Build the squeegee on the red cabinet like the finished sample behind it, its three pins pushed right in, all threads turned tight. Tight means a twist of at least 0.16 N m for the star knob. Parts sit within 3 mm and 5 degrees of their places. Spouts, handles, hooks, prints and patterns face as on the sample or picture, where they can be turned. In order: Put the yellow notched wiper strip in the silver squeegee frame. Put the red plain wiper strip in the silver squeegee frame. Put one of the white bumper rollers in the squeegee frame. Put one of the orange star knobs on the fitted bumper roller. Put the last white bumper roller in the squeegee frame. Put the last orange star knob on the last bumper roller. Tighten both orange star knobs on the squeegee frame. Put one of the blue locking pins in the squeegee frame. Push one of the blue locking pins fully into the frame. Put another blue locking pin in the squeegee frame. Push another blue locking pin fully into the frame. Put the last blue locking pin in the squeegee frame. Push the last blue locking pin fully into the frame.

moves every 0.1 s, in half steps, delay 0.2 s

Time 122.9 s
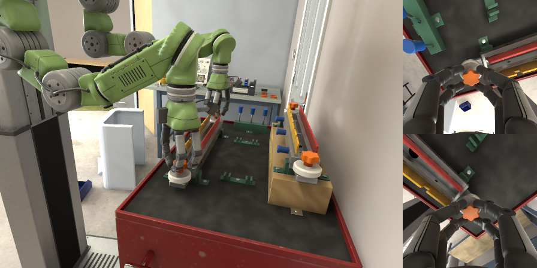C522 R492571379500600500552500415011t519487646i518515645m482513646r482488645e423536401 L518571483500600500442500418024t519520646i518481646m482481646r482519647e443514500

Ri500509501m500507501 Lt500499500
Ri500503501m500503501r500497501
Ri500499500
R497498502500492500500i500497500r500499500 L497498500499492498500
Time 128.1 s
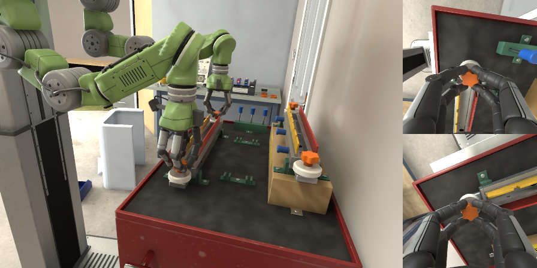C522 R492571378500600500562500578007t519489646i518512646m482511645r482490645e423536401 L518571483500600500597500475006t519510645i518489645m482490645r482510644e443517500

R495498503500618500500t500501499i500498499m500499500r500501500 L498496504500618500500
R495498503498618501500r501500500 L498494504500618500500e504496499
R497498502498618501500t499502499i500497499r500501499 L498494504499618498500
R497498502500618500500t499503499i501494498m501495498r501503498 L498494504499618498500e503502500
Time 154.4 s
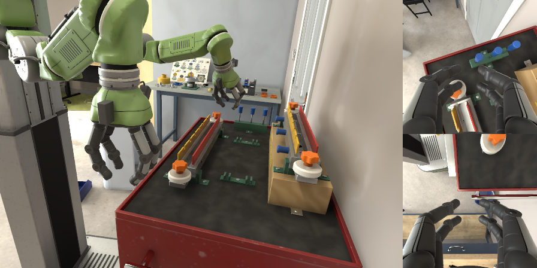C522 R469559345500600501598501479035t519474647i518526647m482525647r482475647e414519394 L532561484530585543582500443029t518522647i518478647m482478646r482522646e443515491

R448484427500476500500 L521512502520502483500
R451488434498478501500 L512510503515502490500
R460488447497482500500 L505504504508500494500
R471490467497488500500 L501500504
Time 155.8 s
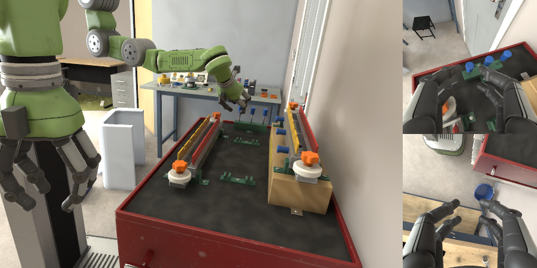C522 R454555323500600500600500503035t519474647i518526647m482525647r482475647e412514384 L538564485540571558582500443029t518522647i518478647m482478646r482522646e445520486

hold
hold
hold
L502506506
L504514512
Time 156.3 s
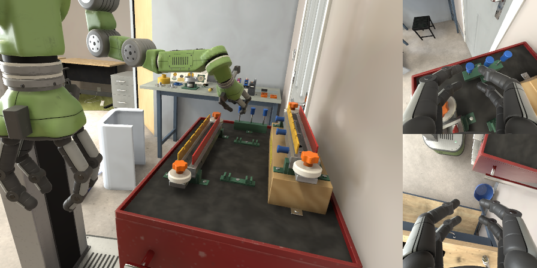C522 R454555323500600500600500503035t519474647i518526647m482525647r482475647e412515384 L538564485540571558582500443029t518522647i518478647m482478646r482522646e445520486

L506522515
L507526517
L507522513
L502512506t500497500i500503500m500502500r500497500
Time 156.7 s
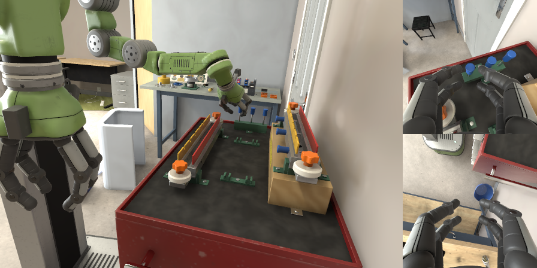C522 R454555323500600500600500503035t519474647i518526647m482525647r482475647e412515384 L539568487540571558582500443029t518522647i518478647m482478646r482522646e445521487

L500504503t500494500i500505500m500505500r500495500
L497502502i500505500
L497502502t500494500i500505500m500505500r500495500
L497502502t500494500i500505500m500505500r500495500
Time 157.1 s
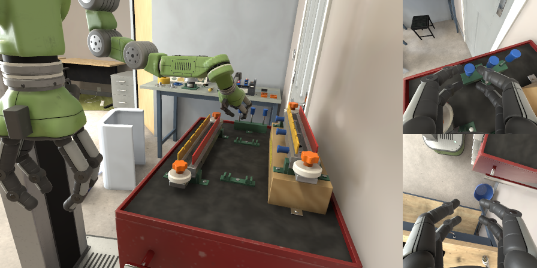C522 R454555323500600500600500503035t519474647i518526647m482525647r482475647e412515384 L540571488540571558582500443022t518518647i518481647m482480646r482519647e446522487

L498500504t500495500i500505500m500505500r500495500
Li500502500m500505500r500495500
Lt500500499i500500499m500505500r500495500
L498500501m500505500r500495500
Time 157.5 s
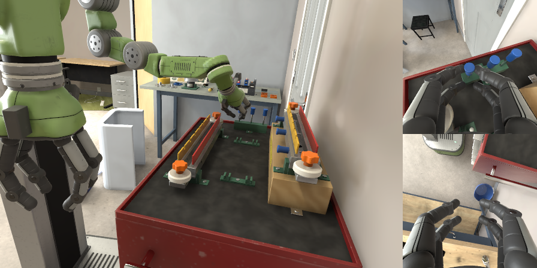C522 R454555323500600500600500503035t519474647i518526647m482525647r482475647e412515384 L540571488540571558582500443013t518513647i518484647m482486646r482513647e446522487

Lm500505500r500495500
L498498501m500505500r500495500
L497496502m500505500r500495500
Lt500495498i500508498m500507497r500493497
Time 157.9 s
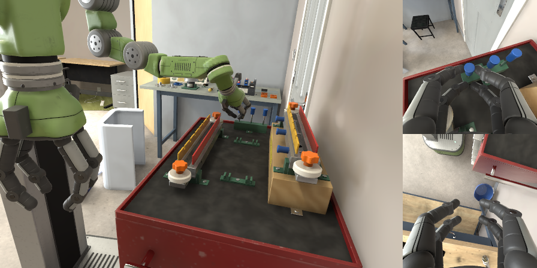C522 R454555323500600500600500503035t519474647i518526647m482525647r482475647e412515384 L540571488540571558582500443015t518514646i518483646m482491647r482508647e446522487

Lt500484493i500524490m500522487r500478487
Lt500474486i500536479m500534475r500466475
Lt500472483i500538475m500536472r500463471
L500492503t500472484m500536473
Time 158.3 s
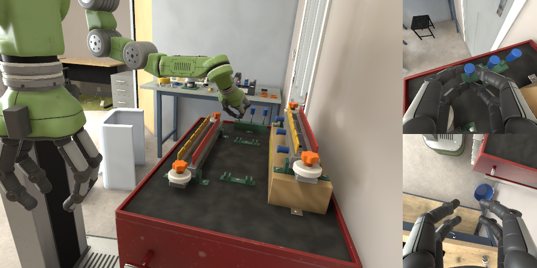C522 R454555323500600500600500503035t519474647i518526647m482525647r482475647e412515384 L540571488540571558582500443010t518512646i518486646m482495646r482505646e446522487

L500484503i500538475r500464473
L497468502
L495456503499500498500
L492448503497496495500
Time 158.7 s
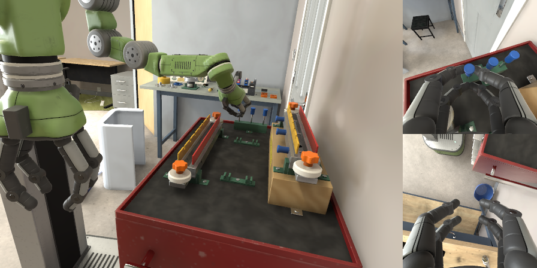C522 R454555323500600500600500503035t519474647i518526647m482525647r482475647e412515384 L540569488540571558582500443009t518511645i518486645m482495645r482504645e446522487

L485448503491492494500
L478452501485488489500
L471460501480484485500
L463472497476480483500
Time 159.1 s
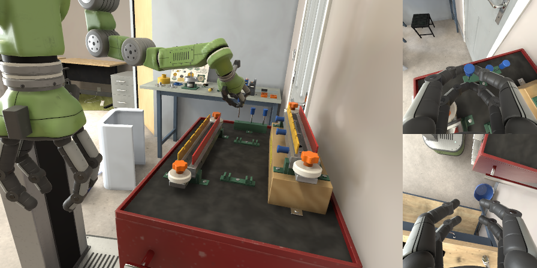C522 R454555323500600500600500503035t519474647i518526647m482525647r482475647e412515384 L538558488541572556584495446009t518511645i518486645m482495645r482505645e444519488

L458478493473478483500
L456486490472478481500
L456490487473478480500
L455494485473476480500
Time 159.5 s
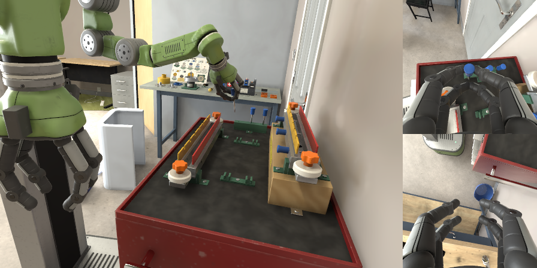C522 R454555323500600500600500503035t519474647i518526647m482525647r482475647e412515384 L531553487543576548588475460009t518511645i518486645m482495645r482505645e438520491

L457494484472476481500
L456494483473478483500
L454494484473478483500
L452498485472478481500
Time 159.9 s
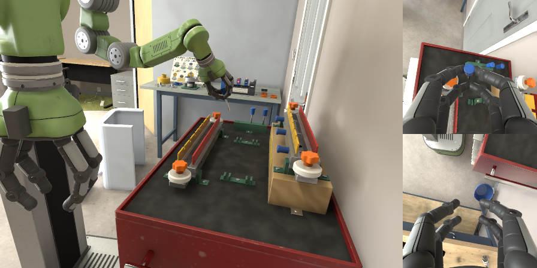C522 R454555323500600500600500503035t519474647i518526647m482525647r482475647e412515384 L522552483547579540588456482009t518511645i518486645m482495645r482505645e430524494

L452500485472478481500
L451504486472478481500
L447508488473478483500
L444512491474478481500
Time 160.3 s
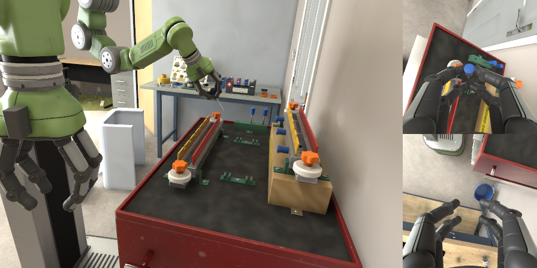C522 R454555323500600500600500503035t519474647i518526647m482525647r482475647e412515384 L512552478553579531581442508009t518511645i518486645m482495645r482505645e418529499

L444512491473478480500
L444514491472478481500
L444514491472478481500
L446516490472478481500
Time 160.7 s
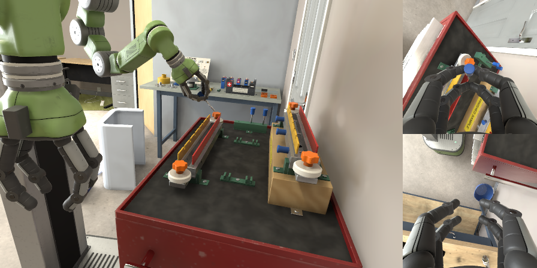C522 R454555323500600500600500503035t519474647i518526647m482525647r482475647e412515383 L501554475560576525569435532009t518511645i518486645m482495645r482505645e408535505

L447518488472478481500
L452526488472478481500
L456532487472478481500
L462540488473478483500
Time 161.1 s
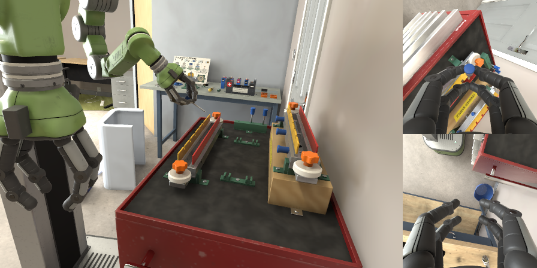C522 R454555323500600500600500503035t519474647i518526647m482525647r482475647e412515383 L492557473566572520556435552009t518511645i518486645m482495645r482505645e401538512

L467546489472478481500
L473550490472478481500
L476550487474480481500
L482546488477482485500
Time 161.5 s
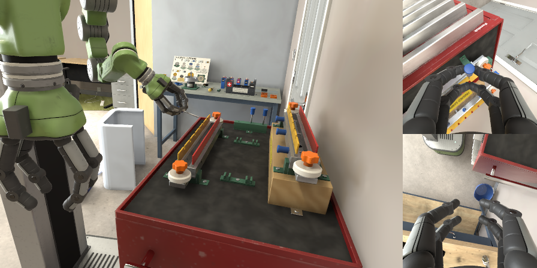C522 R454555323500600500600500503035t519474647i518526647m482525647r482475647e412515383 L485566470573567517537441571009t518511645i518486645m482495645r482505645e396542519

L489542491482486488500
L498532494488492494500
L504522495495496496500
L508512497
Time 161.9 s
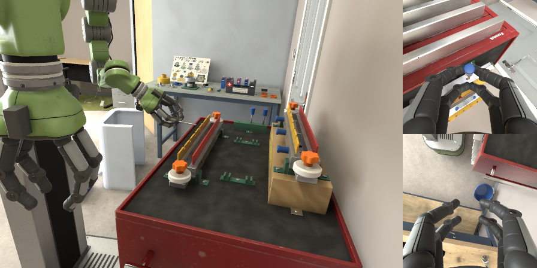C522 R454555323500600500600500503035t519474647i518526647m482525647r482475647e412515383 L482575467577561517523449583009t518511645i518486645m482495645r482505645e395545523

L507504500
L504500502
L501498502
hold
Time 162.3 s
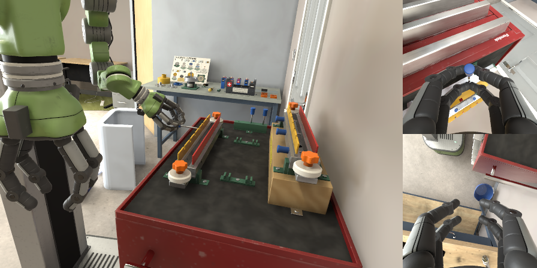C522 R454555323500600500600500503035t519474647i518526647m482525647r482475647e412515383 L484577467578561517521450584009t518511645i518486645m482495645r482505645e396546522

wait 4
L500500503499500498500
L502500503499502496500
L505500504498502494500
L507500503
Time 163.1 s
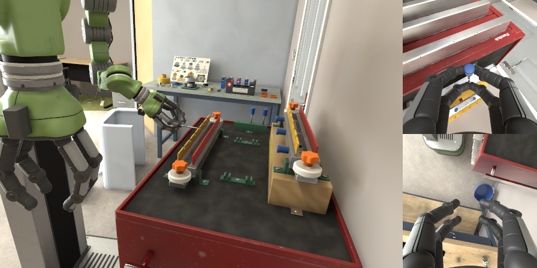C522 R454555323500600500600500503035t519474647i518526647m482525647r482475647e412515383 L484577467578560516521450584009t518511645i518486645m482495645r482505645e396546522

L510500500
L512498499499500498500
L512498499
L509500499
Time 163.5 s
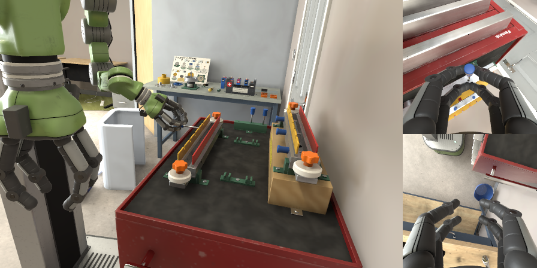C522 R454555323500600500600500503035t519474647i518526647m482525647r482475647e412515383 L486577466579559516521450584009t518511645i518486645m482495645r482505645e396547522

L507500500
L506498501
L503498500
hold
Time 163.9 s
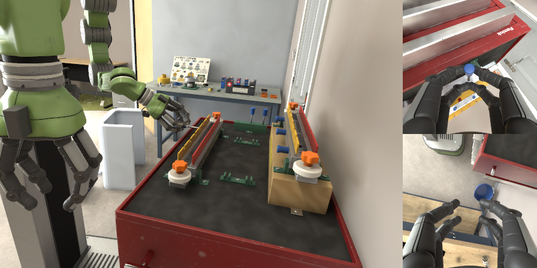C522 R454555323500600500600500503035t519474647i518526647m482525647r482475647e412515383 L489577466580559515520450584009t518511645i518486645m482495645r482505645e396547521

hold
R500498503
L503498500
L512498499
L522498497
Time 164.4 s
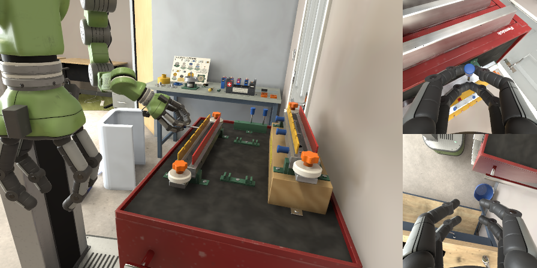C522 R454555323500600500600500503035t519474647i518526647m482525647r482475647e412515384 L489577466580559515521450584008t518511645i518486645m482495645r482505645e396547520

L519498496
L513498498
hold
hold
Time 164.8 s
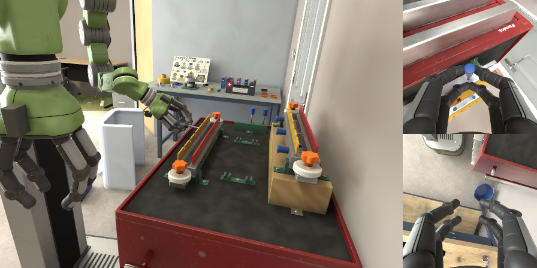C522 R453555323500600500600500503035t519474647i518526647m482525647r482475647e412515384 L491577465579559516521450584008t518511645i518487645m482495645r482505645e397548518

L513498498
L519498496
L527498493
L533498494e510498480
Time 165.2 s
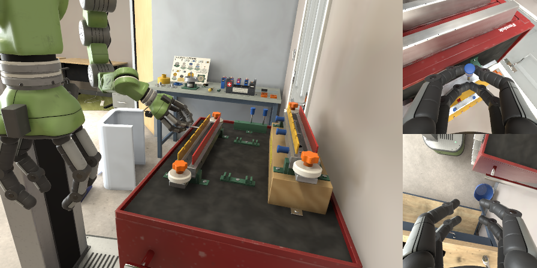C522 R454555323500600500600500503035t519474647i518526647m482525647r482475647e412515384 L491577465579559516521450584008t518511645i518487645m482495645r482505645e397548518

L534498493e512498479
L534496493e513500481
L530498493e512502482
L527496496t500480489i500530484m500529481r500471481
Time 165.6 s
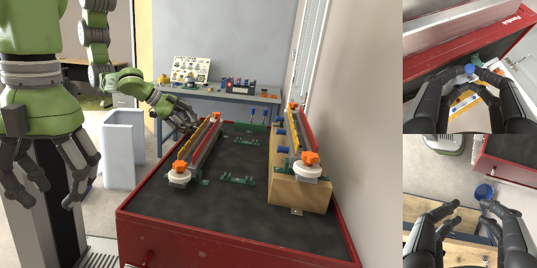C522 R453555323500600500600500503035t519474647i518526647m482525647r482475647e412514384 L496577464579559516521450584008t519511645i518487645m482495645r482505645e399547515

L516498498t500493497i500511496m500511495r500489495
L507500500t500501500i500500501m500499500r500501500
L501500502t500501500i500499500
L500500503t500501500i500499500m500499500r500501500
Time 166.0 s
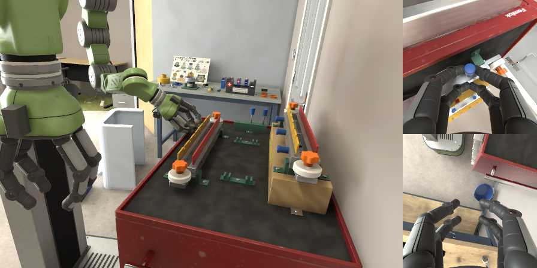C522 R454555323500600500600500503035t519474647i518526647m482525647r482475647e412514384 L499577463579559515521450584011t519512646i518486645m482494646r482506646e401548513

L495500503t500502499i500499499m500499499r500501499
L492498503t500506500i500495500m500493500r500507500
L485498503t500507500i500493500m500490500r500511500
L478496503t500500501i500500501m500501501r500499501
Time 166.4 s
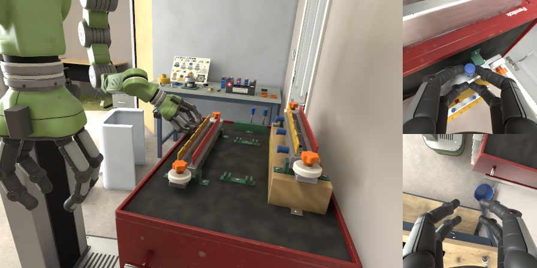C522 R454555323499600500600501503035t519474647i518526647m482525647r482475647e412514384 L499577463580558515521450584015t519515645i518484645m482492645r482508645e400548513

L475498506m500502501r500497501
L476498507t500497501i500503501m500503501r500497501
L479502508t500496500i500504500m500504500r500495500
L482500506t500496500i500505500m500505500r500495500
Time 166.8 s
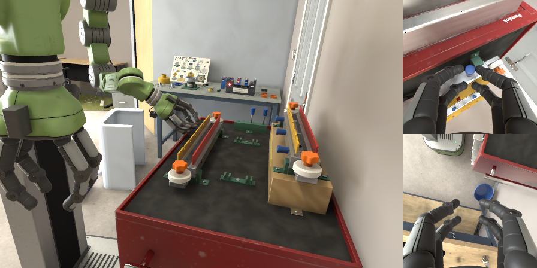C522 R454555323500600500600500503035t519474647i518526647m482525647r482475647e412514384 L495577464580558515520450584019t519517646i518482646m482489646r482510647e399547515

Lt500495500i500505500r500495500
L494498502t500496500i500505500m500504500r500496500
Lt500496500i500505500
L500500503t500496500i500505500
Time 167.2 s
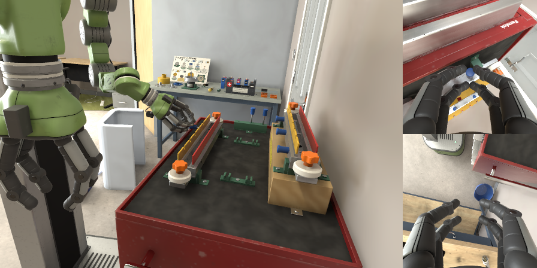C522 R454555323500600500600500503035t519474647i518526647m482525647r482475647e412514384 L492577464580558515520450584009t519512646i518487647m482493647r482507647e398547517

Lt500496500i500505500
L501500502t500496500i500505500m500503499
Lt500499500i500501500m500504499r500496499
L503498500t500492496i500512494m500515493r500485493
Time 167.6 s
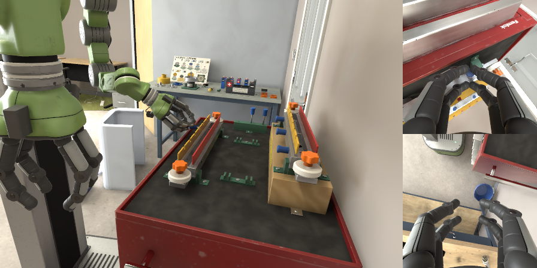C522 R454555323500600500600500503035t519474647i518526647m482525647r482475647e412514384 L492577464580558515520450584000t519507646i518492647m482493647r482507648e398547517

L510498500t500483490i500526485m500528484r500472483
L518498497t500480488i500529481m500532479r500468479
L534494493t500488493i500519490m500522487r500478487
L546492489t500495498i500508497m500511494r500489494
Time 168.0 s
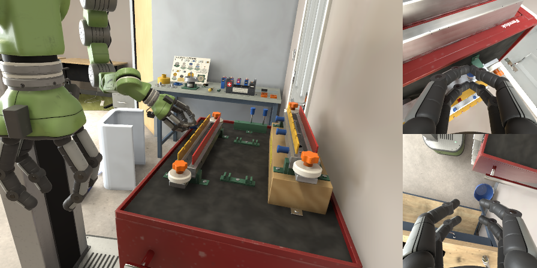C522 R454555323500600500600500503035t519474647i518526647m482525647r482475647e412514384 L493578464579559516521450584000t519505645i518494645m482495647r482505647e398547517

L547494491t500486493i500521489m500524486r500476486
L541494493t500476485i500534477m500537473r500463473
L528492495t500474482i500537473m500540469r500460469
hold
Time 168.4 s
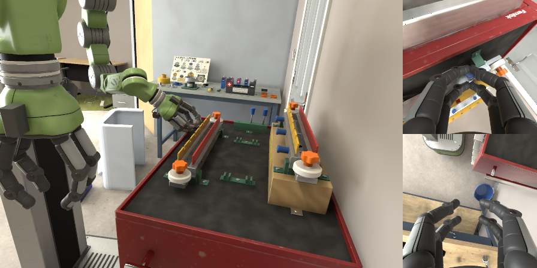C522 R453555323500600500600500503035t519474647i518526647m482525647r482475647e412514384 L499578463579559516521450584000t519504645i518494645m482495646r482505647e401548512

Lt499474483r500460469
hold
Lt500478486i500533478m500536474r500464473
L518488497502504496500t500475483i500536475m500539470r500461469
L513488498506506498500
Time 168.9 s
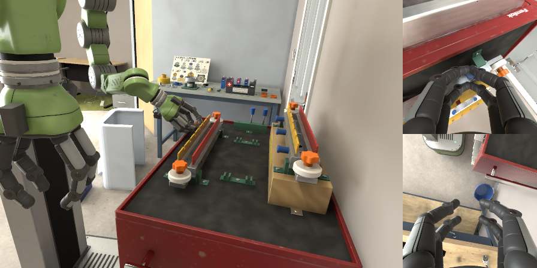C522 R453555323500600500600500503035t519474647i518526647m482525647r482475647e412514384 L499578463578560516521450584000t519504645i518495644m482496646r482505646e402548511

L507486500512510503500
L497484502519516509500i500537474r500460470
L491476509522520514500
L486474515524520517500t499475484i500536474r500461470
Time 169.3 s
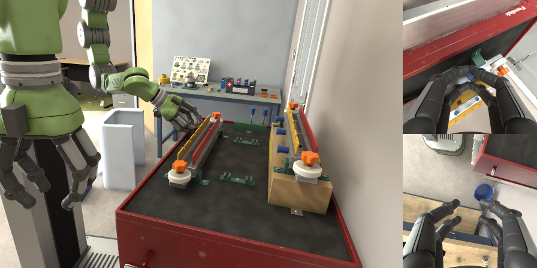C522 R454555323500600500600500503035t519474647i518526647m482525647r482475647e412514384 L499578463577561516525447581000t519504645i518494644m482496646r482505646e402547511

L488462518527520517500t499484490i500526484m500528481r500472481
L494454519528520519500t500503498i500503497m500503495r500497495
L501448522528520519500t500517502i500485502m500484500r500516500
L509448523527520520500t500517502i500482502m500482501r500517501
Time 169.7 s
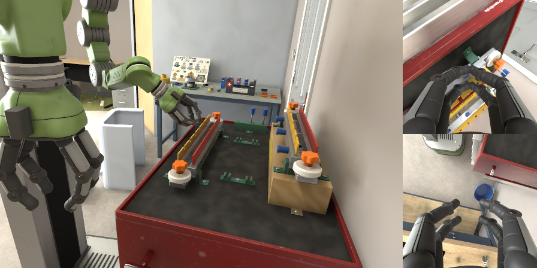C522 R454555323499600500600501503035t519474647i518526647m482525647r482475647e412514384 L498572465573567517542438566000t518504645i518495645m482495646r482505646e402545511

L518454522528522522500
L528460522530522521500r500508501
L538470522528520519500e536468472
L545476522528520519500
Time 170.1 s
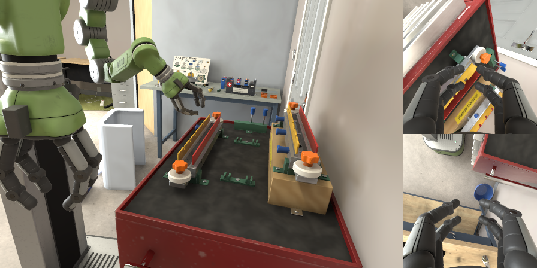C522 R454555323500600500600500503035t519474647i518526647m482525647r482475647e412514384 L499562469565573520560434546025t518521647i518480646m482480646r482519647e405540507

L550478521528522519500
L550480521528522519500
L552482522528520519500
L552482522528520519500
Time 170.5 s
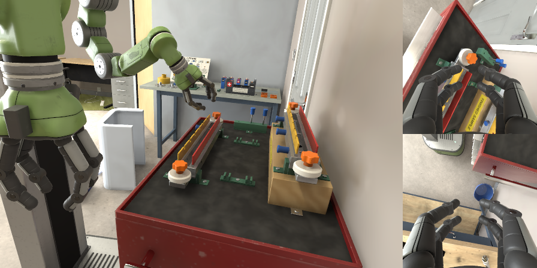C522 R454555323500600500600500503035t519474647i518526647m482525647r482475647e412514384 L508557473558577526574437522029t518523647i518477646m482477647r482523647e414534501

L552482522527522517500
L551484520526522519500
L552488517527522520500
L550496516528520519500
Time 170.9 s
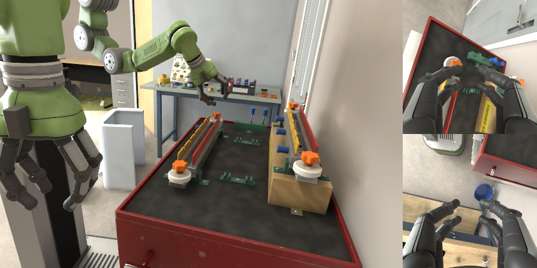C522 R454555323500600500600500503035t519474647i518526647m482525647r482475647e412514384 L519554477551579534584446498029t518523647i518477646m482477647r482523647e425528495

L551508513528520519500
L549518510527522517500
L549524507527522517500
L549528507527522517500
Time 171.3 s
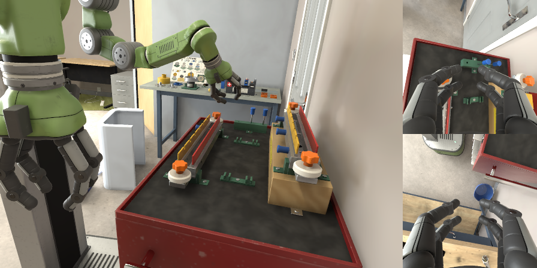C522 R454555323500600500600500503035t519474647i518526647m482525647r482475647e412514384 L530553480545579543589462477029t518523647i518477646m482477647r482523647e436523490

L549528507527522517500
L546528506526522519500
L543526506524520517500
L538522505520516515500
